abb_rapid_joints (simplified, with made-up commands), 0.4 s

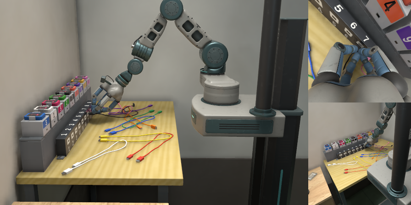R joints 84 -86 36 118 -6 -18 87, 592 -111 60, 68 13 -72, 12 -99 -6, 11, tips 0 -20 157, 7 0 156, 0 10 158, -8 0 157. Torso joints 590. Base. Camera 267 1257 479, 5 -96 -27, -100 -5 0
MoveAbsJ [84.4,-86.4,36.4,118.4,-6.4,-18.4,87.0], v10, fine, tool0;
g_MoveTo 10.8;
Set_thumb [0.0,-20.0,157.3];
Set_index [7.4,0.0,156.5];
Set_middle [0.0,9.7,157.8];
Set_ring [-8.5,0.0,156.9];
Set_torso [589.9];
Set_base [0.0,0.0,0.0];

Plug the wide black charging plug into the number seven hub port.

MoveAbsJ [83.9,-86.0,36.9,117.6,-6.3,-18.5,87.1], v10, fine, tool0;
g_MoveTo 0.0;
Set_thumb [0.0,3.7,143.6];
Set_index [-24.7,0.0,131.9];
Set_middle [0.0,-24.7,131.5];
Set_ring [23.9,0.0,132.1];
Set_base [0.1,0.0,0.0];
